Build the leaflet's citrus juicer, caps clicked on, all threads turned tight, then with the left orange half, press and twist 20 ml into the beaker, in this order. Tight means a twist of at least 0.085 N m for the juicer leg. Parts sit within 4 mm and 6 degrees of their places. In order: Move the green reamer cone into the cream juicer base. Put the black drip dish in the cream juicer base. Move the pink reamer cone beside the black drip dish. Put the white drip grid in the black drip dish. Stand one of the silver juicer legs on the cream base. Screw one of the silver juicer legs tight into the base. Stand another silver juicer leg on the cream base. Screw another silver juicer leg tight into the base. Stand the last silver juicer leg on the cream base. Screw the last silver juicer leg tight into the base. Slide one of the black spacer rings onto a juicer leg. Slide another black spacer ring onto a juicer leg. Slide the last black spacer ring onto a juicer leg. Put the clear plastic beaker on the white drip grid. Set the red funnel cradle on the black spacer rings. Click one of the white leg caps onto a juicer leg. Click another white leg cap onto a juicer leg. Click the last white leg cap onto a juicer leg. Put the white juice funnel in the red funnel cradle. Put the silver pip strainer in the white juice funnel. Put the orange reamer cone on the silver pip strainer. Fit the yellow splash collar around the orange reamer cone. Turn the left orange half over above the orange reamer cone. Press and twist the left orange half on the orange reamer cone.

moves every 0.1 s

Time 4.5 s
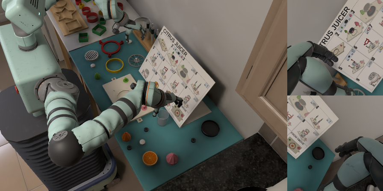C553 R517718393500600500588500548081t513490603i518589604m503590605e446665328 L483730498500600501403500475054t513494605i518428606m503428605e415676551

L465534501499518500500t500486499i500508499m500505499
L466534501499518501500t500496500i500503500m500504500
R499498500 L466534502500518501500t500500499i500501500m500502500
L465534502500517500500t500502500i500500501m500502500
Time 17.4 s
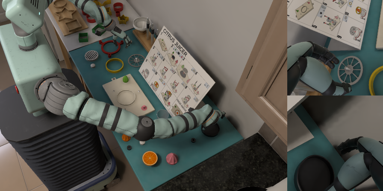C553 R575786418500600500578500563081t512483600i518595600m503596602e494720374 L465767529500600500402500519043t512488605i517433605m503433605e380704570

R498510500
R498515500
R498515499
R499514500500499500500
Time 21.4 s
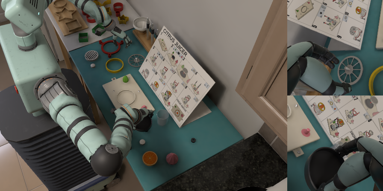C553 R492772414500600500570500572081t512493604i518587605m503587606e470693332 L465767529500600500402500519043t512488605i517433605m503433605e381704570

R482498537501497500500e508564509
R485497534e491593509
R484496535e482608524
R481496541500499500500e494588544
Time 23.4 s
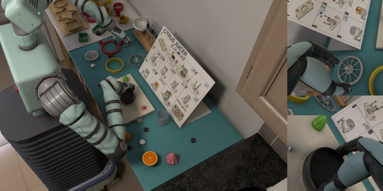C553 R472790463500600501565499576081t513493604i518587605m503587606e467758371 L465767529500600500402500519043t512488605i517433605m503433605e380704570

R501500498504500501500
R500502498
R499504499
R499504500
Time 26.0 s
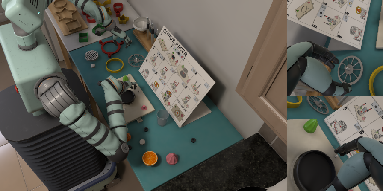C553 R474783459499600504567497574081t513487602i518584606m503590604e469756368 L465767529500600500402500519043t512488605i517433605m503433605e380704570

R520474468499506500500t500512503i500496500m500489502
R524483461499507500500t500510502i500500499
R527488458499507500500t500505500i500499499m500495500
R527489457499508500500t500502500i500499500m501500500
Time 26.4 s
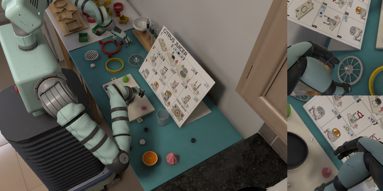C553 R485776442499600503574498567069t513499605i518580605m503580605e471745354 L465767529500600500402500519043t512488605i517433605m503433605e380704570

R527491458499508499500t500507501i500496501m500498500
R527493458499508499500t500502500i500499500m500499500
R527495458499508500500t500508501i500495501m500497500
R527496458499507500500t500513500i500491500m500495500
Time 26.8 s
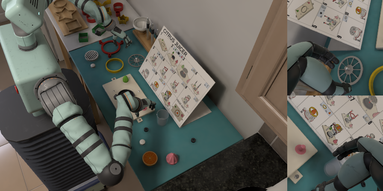C553 R497773424500600502581499558060t513505605i517576606m504578605e467730337 L465767529500600500402500519043t512488605i517433605m503433605e380704570

R528498457499508499500t500497500i500502500m500499500
R527500458499508499500t500493499i500505499m500501500
R527502458499508500500
R527503458499508500500
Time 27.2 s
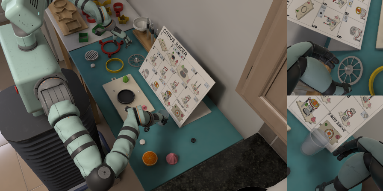C553 R510774405500600501588500548065t513501605i518578605m504578605e461715327 L465767528500600500402500519043t512488605i517433605m503433605e380704570

R527505458499508499500
R527507458499508499500
R526507458499507500500
R525507460499507500500
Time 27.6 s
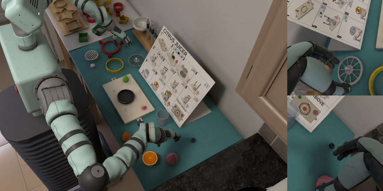C553 R522778387500600501592500538066t513500604i518579605m504578605e458707323 L465767528500600500402500519043t512488605i517433605m503433605e380704570

R520508469499506499500
R513508479499504499500
R506504489
R501500496500501499500
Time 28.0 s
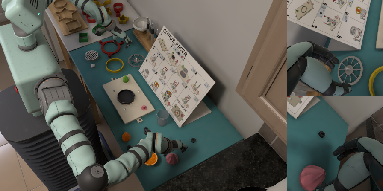C553 R527781379500600500594500533066t513500604i518579605m504578605e457706323 L465767528500600500402500519043t512488605i517433605m503433605e380704570

hold
hold
R498507501
R498515501
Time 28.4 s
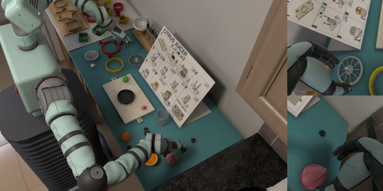C553 R527783379501600500594499533066t513500604i518579605m504578605e457708323 L465767529500600500402500519043t512488605i517433605m503433605e381704570

R499520501499500501500
R498521501
R498519501
R498516501
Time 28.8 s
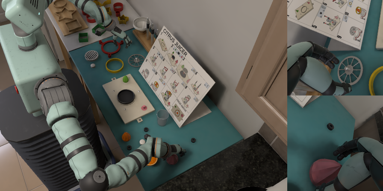C553 R527793379500600499594501533066t513500604i518579605m504578605e456717324 L465767528500600500402500519043t512488605i517433605m503433605e381704570

R499514500
R499511500
R499505500
hold
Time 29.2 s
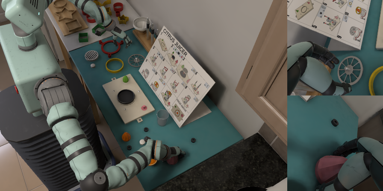C553 R527797379500600499594500533066t513500604i518579605m504578605e456722326 L465767528500600500402500519043t512488605i517433605m503433605e380704570

hold
Rt500503500i500497500m500497500
Rt500509500i500492500m500492500
Rt500512500i500488500m500488500
Rt500512500i500488500m500488500
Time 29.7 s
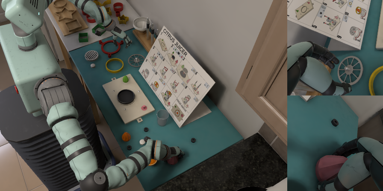C553 R527797379500600499594500533049t513508605i518569605m503570606e456722326 L465767528500600500402500519043t512488605i517433605m503433605e380704570

Rt500507500i500489500
Rt500509500i500497500m500498499
Rt501521497i500492499m500496498
Rt502530494i500486498m500493498
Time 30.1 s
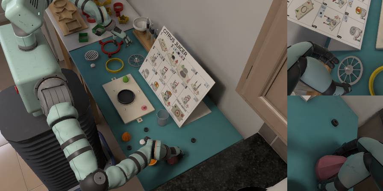C553 R527797379500600499594500533046t513510605i518568606m503569605e456722326 L465767528500600500402500519043t512488605i517433605m503433605e380704570

R499497500t502527494i499485497m500491498
R499489500t502528493i499481496m501487497
R498478502
R494466510500498500500
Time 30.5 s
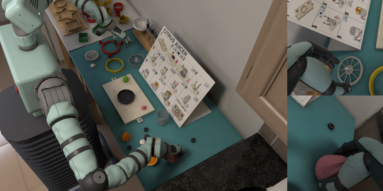C553 R527791380500600499594500533045t513511605i518568605m503569605e456718325 L465767528500600500402500519043t512488605i517433605m503433605e380704570

R489460520500496500500
R484465532500493500500
R480475542500491500500
R477482547500489500500
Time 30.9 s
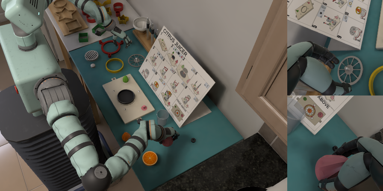C553 R520778395500600499590500543045t513511604i518568605m503568605e459711325 L465767529500600500402500519043t512488605i517433605m503433605e381704570

R477485548500489500500
R476488548501489501500
R476491549501489501500
R476494549500489500500
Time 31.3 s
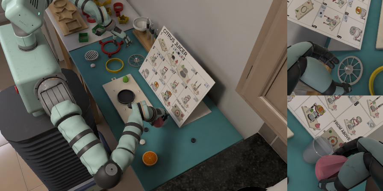C553 R510774416500600499582501558045t513511604i518568605m503568605e466720332 L465767528500600500402500519043t512488605i517433605m503433605e381704570

R476497549501489500500
R476500549501488500500
R476504549500489500500
R478512545500490500500
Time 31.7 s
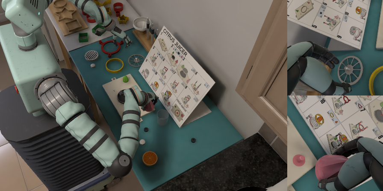C553 R500776438501600499571500571045t513511604i518567605m503568605e474734346 L465767529500600500402500519043t512488605i517433605m503433605e380704570

R481521538501491500500
R487525523501494500500
R494523508
R498514500
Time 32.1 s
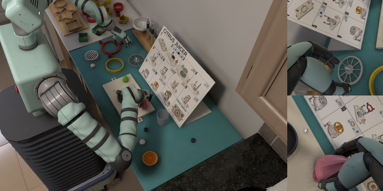C553 R495787447500600499566500575045t513511604i518567605m503568605e473744355 L465767529500600500402500519043t512488605i517433605m503433605e380704570

hold
hold
hold
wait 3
R500499499
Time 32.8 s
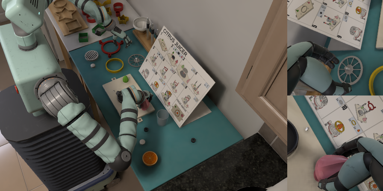C553 R495787447500600500566500575045t513511604i518567605m503568605e473744355 L465767529500600500402500519043t512488605i517433605m503433605e380704570

hold
hold
hold
R499499499500500502500
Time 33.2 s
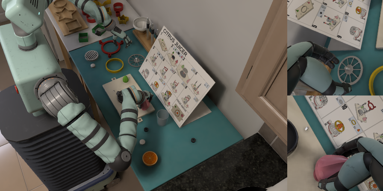C553 R496787447500600500566500575045t513511604i518567605m503568605e473744355 L465767529500600500402500519043t512488605i517433605m503433605e380704570

R499499498500500504500
R499502498
R499504499500500501500
R499506500
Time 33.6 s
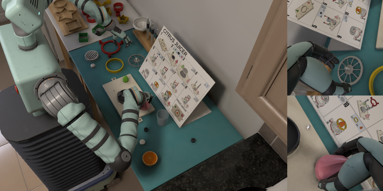C553 R495789446496600499566503575045t513511604i518567605m503568605e473744355 L465767529500600500402500519043t512488605i517433605m503433605e380704570

R499508499
R499509499
R499509500
R499506500
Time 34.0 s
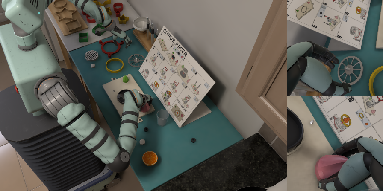C553 R495794446496600499566503575045t513511604i518567605m503568605e471746355 L465767529500600500402500519043t512488605i517433605m503433605e380704570

hold
Rm501489498
hold
Rt501522496i499486498m501492499
Rt500508500i500495500m500497500
Rt500499500i500501500m500501500
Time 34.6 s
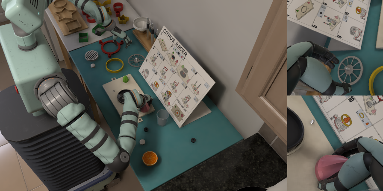C553 R495794446497600500566503575047t513509605i518568605m503569605e471746355 L465767529500600500402500519043t512488605i517433605m503433605e380704570

Rt500499500i500501500m500501500
Rt500499500i500502500m500502500
Rt500499500i500502500m500503500
Rt500494499i500506500m500506500
Rt500491499i500509500m500512500
Rt500493500m500513500
